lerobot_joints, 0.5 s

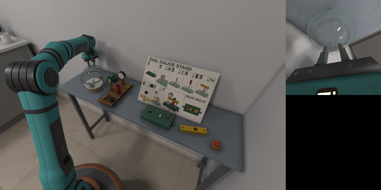R joints -13 18 85 14 61 -45, 870 231 94, 21 27 -94, -79 61 0, 33. Camera 0 -396 653, 72 16 -68, 21 -98 0
{"j1.pos": -12.6, "j2.pos": 18.4, "j3.pos": 84.7, "j4.pos": 14.4, "j5.pos": 61.4, "j6.pos": -45.1, "grip.pos": 30}

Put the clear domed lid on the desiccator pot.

{"j1.pos": -12.6, "j2.pos": 10.9, "j3.pos": 83.7, "j4.pos": 8.7, "j5.pos": 66.5, "j6.pos": -25.1, "grip.pos": 22}
